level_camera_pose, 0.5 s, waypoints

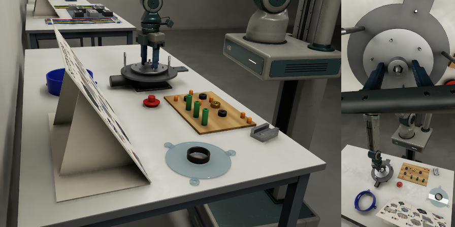R -64 348 1186, -1 100 1, 69 1 -73, 52. Base. Camera 431, 2 42 91, 100 -4 0
R484587546499600501569501427052 B500500500

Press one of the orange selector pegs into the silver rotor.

R486575541499600501569501427052 B500500499
